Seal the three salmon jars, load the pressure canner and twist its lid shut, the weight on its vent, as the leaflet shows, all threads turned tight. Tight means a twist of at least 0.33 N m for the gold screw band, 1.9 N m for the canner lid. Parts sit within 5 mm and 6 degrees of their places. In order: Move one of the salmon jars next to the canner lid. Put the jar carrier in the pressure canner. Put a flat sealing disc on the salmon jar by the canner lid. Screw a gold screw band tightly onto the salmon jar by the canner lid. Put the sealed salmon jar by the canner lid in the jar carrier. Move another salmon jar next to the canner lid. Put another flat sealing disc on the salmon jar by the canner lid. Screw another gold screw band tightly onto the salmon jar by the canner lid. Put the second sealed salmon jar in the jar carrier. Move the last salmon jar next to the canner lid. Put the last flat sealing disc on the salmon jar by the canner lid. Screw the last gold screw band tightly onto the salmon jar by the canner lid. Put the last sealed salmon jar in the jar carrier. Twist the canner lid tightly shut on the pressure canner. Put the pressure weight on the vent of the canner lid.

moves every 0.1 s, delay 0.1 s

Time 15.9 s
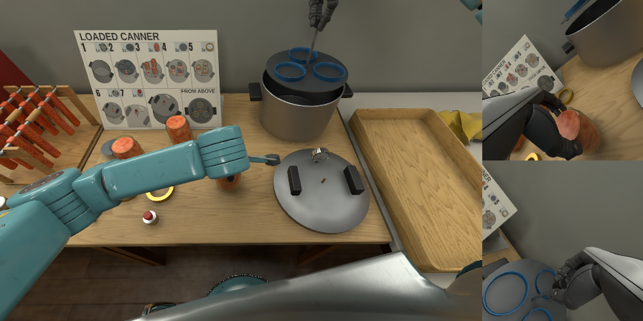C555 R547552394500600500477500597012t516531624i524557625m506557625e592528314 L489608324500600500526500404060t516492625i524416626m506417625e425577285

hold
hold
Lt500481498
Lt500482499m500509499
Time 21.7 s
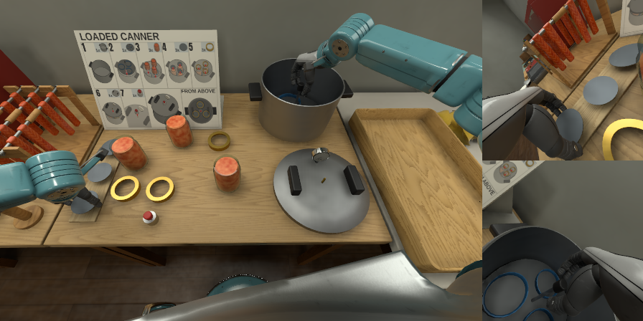C555 R547598393500600504473496596044t515517624i524576625m506576626e597548310 L393624305500600500599500483063t515493625i524415626m506416626e371548252

hold
R500491500t500495500i500505500m500506500 L501496500t500496500
R499482499t500489500i500511500m500511500 L503491501e500493502
R496476493500501503500t500484500i500516500m500516500 L509487502500501500500
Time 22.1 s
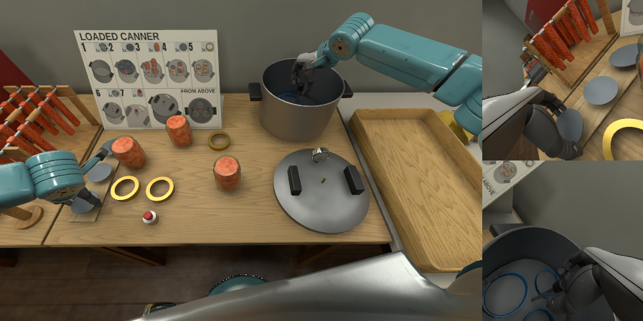C555 R546597393500600504473496596045t515517624i524577625m507577626e597548310 L393623305500600500599500483063t515494624i524416626m506416626e371548252

R493475486499503506500t500482500i500516500m500517500 L516485503500503500500
R488479477497505509500t500482500i500517500m500518500 L524485504500504500500
R483485469496506511500t500486499i500511500m500514500 L531486506499505500500
R481490465496507513500 L537487507500506500500
